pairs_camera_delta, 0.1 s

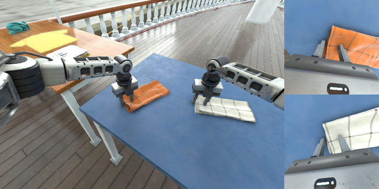R 287 37 609, 0 71 71, 97 16 -16, 43. L -76 32 613, 0 71 71, 82 -40 40, 43. Base. Head 2 45. Camera 1272, 0 -71 -71

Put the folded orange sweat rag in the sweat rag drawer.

R: position x=+0 y=+2 z=+2 rotation rx=-0.1 ry=-0.1 rz=+0.1 grip=-6 | L: position x=+0 y=+1 z=+1 grip=-6 | base forward=+0 left=+0 turn_left=+0.0
